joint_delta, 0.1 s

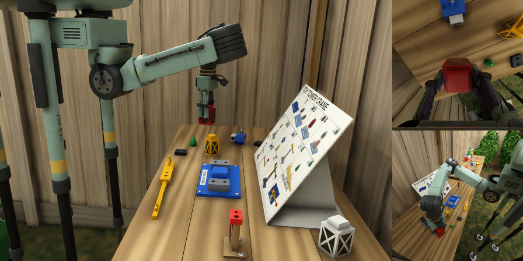R joints 3 108 -87 122 -73 83 131, 430 349 854, 0 0 -100, -22 -98 0, 51. Torso joints 605. Base. Camera 744 -834 1173, -28 91 -31, 96 29 1

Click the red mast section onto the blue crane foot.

R504513534487532526491490 T499 B500500500
